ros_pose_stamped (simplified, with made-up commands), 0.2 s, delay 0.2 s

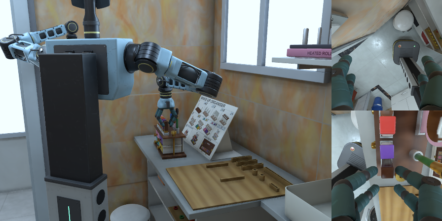R 393 -181 186, 2 -1 -100, 56 -83 2, 28, tips 18 -22 131, 19 22 131, -19 21 131, -19 -21 131. L 353 336 451, 0 0 -100, 0 -100 0, 112, tips 19 66 131, 19 -66 131, -19 -66 131, -19 66 131. Base. Camera -952 -696 568, 91 35 -21, 36 -93 -1
right_pose: {position: {x: 0.3926, y: -0.1807, z: 0.1859}, orientation: {x: 0.956, y: 0.294, z: 0.009, w: 0.008}}
right_gripper: {position: 0.0277}
right_thumb: {thumb_x: 0.0185, thumb_y: -0.0221, thumb_z: 0.1307}
right_index: {index_x: 0.0186, index_y: 0.0218, index_z: 0.1310}
right_middle: {middle_x: -0.0186, middle_y: 0.0206, middle_z: 0.1307}
right_ring: {ring_x: -0.0186, ring_y: -0.0212, ring_z: 0.1306}
left_pose: {position: {x: 0.3530, y: 0.3357, z: 0.4507}, orientation: {x: 1.000, y: 0.000, z: -0.001, w: 0.000}}
left_gripper: {position: 0.1117}
left_thumb: {thumb_x: 0.0186, thumb_y: 0.0661, thumb_z: 0.1310}
left_index: {index_x: 0.0186, index_y: -0.0661, index_z: 0.1310}
left_middle: {middle_x: -0.0186, middle_y: -0.0661, middle_z: 0.1310}
left_ring: {ring_x: -0.0186, ring_y: 0.0661, ring_z: 0.1310}
base: {forward: 0.0000, left: 0.0000, turn_left: 0.000}

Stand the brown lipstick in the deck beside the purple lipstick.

right_pose: {position: {x: 0.3906, y: -0.1776, z: 0.2142}, orientation: {x: 0.956, y: 0.294, z: 0.009, w: 0.008}}
right_gripper: {position: 0.0270}
right_thumb: {thumb_x: 0.0185, thumb_y: -0.0218, thumb_z: 0.1306}
right_index: {index_x: 0.0186, index_y: 0.0216, index_z: 0.1307}
right_middle: {middle_x: -0.0186, middle_y: 0.0206, middle_z: 0.1306}
right_ring: {ring_x: -0.0186, ring_y: -0.0212, ring_z: 0.1305}
left_pose: {position: {x: 0.3532, y: 0.3357, z: 0.4506}, orientation: {x: 1.000, y: 0.000, z: 0.000, w: 0.000}}
